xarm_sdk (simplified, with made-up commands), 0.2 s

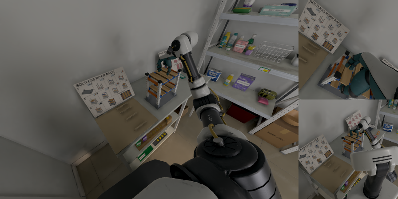R 505 -438 379, 0 3 -100, 98 17 0, 50, tips 15 14 124, 24 79 125, 6 79 125, -10 40 66, -22 39 59. Base. Camera 61 -49 712, 59 -37 -71, -53 -85 0
arm.set_servo_cartesian([505.5, -438.1, 378.6, 179.8, -1.5, 100.0])
arm.set_gripper_position(442)
arm.move_thumb(14.9, 14.2, 124.2)
arm.move_index(24.2, 79.0, 125.3)
arm.move_middle(6.1, 79.1, 125.4)
arm.move_ring(-10.3, 40.3, 65.7)
arm.move_little(-21.6, 39.4, 59.1)
base.move(0.0, 0.0, 0.0)

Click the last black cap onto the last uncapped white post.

arm.set_servo_cartesian([490.1, -440.8, 400.9, 179.8, -1.7, 100.0])
arm.set_gripper_position(444)
arm.move_thumb(15.0, 13.8, 124.2)
arm.move_index(24.2, 78.6, 125.2)
arm.move_middle(6.1, 78.7, 125.3)
arm.move_ring(-10.3, 40.2, 65.6)
arm.move_little(-21.0, 39.0, 59.4)
base.move(-0.1, 0.0, 0.0)
